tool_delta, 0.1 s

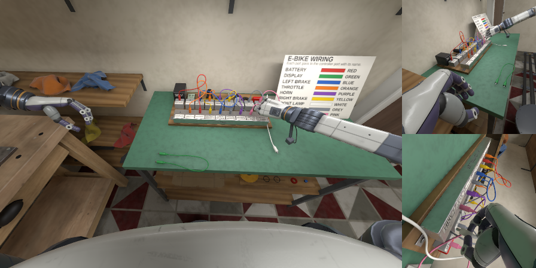R 310 443 513, 17 44 88, -98 0 19, 0, tips 18 35 106, 19 56 108, 7 45 63, -10 44 56, -22 42 51. L -426 358 320, 46 83 -31, -73 15 -67, 24, tips 15 -28 124, 21 -66 125, 4 -66 125, -12 -67 122, -27 -69 109. Base. Camera 538, 0 79 61, 100 0 0

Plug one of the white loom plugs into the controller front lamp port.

R501501501500500500501t500510495i502490495m500501499r500500499l500500499 L500500500500500500499t500500500i500500499m500501500r500500500l500500500 B500500500
